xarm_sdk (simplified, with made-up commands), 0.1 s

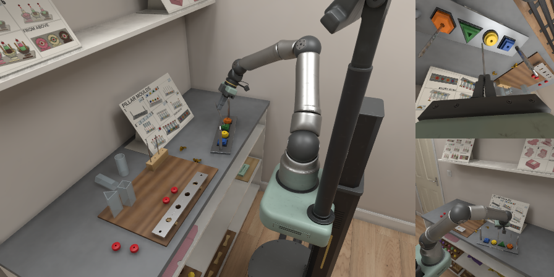R 496 -281 990, 34 41 -85, -67 74 9, 3. Camera -29 874 1671, 38 -73 -57, -90 -43 -5
arm.set_servo_cartesian([496.3, -280.8, 989.6, 173.8, 31.4, -141.1])
arm.set_gripper_position(27)

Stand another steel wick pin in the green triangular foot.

arm.set_servo_cartesian([488.4, -298.4, 995.0, 175.8, 40.4, -139.1])
arm.set_gripper_position(0)
